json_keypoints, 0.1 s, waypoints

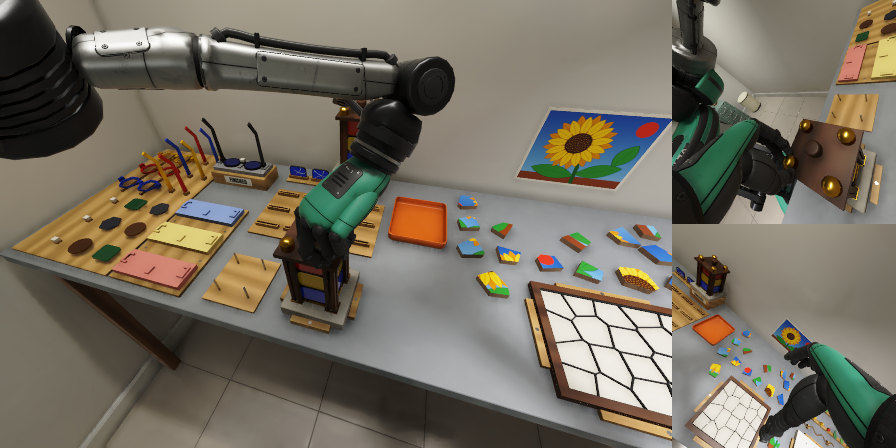R 408 -364 418, 1 0 -100, 100 -1 1, 96, tips 15 -12 123, 21 106 124, 4 106 125, -13 107 122, -28 104 102. L 404 65 180, -1 -1 -100, 68 -74 0, 13, tips 14 -31 125, 24 -61 126, 6 -58 126, -10 -43 56, -22 -41 51. Base. Head 9 33. Camera 161 13 461, 72 13 -68, 15 -99 -3
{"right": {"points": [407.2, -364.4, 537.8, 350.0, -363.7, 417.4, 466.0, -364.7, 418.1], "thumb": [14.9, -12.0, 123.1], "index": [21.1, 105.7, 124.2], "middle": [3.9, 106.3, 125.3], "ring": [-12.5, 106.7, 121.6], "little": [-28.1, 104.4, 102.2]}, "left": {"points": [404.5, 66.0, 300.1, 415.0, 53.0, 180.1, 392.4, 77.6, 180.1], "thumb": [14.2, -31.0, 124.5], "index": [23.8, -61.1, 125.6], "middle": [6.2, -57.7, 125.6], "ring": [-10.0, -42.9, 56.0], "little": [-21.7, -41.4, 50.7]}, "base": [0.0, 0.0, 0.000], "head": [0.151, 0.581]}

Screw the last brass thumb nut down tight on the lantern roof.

{"right": {"points": [408.6, -363.5, 537.0, 350.5, -363.5, 417.0, 466.5, -363.5, 416.9]}, "left": {"points": [405.9, 66.5, 307.3, 413.3, 58.9, 187.3, 398.2, 73.0, 187.3], "thumb": [14.6, -33.1, 124.0], "index": [23.1, -59.5, 125.2], "middle": [6.2, -57.5, 125.4], "ring": [-10.3, -42.3, 56.3], "little": [-21.3, -41.5, 50.7]}, "base": [0.5, 0.6, 0.000]}
